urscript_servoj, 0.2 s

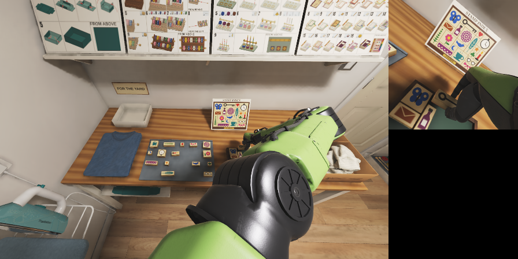R joints -60 71 74 -13 117, 159 -660 91, -6 4 -100, 60 -80 -6, 12, tips 15 28 124, 15 65 126, 6 44 72, -10 40 64. Torso joints 856. Base. Head -52 49. Camera 98 -62 829, 41 -52 -75, -78 -62 0
servoj([-1.0412, 1.2466, 1.2931, -0.2183, 2.0378])
rq_move(224)
set_thumb([0.015, 0.028, 0.124])
set_index([0.015, 0.065, 0.126])
set_middle([0.006, 0.044, 0.072])
set_ring([-0.010, 0.040, 0.064])
set_torso([0.856])
set_base([0.000, 0.000, 0.0000])
set_head([-0.9008, 0.8510])

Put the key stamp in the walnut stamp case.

servoj([-0.9532, 1.1651, 1.2320, -0.1828, 1.9495])
rq_move(234)
set_thumb([0.015, 0.030, 0.124])
set_index([0.015, 0.063, 0.125])
set_middle([0.006, 0.043, 0.072])
set_base([0.000, 0.000, -0.0001])
set_head([-0.8985, 0.8510])
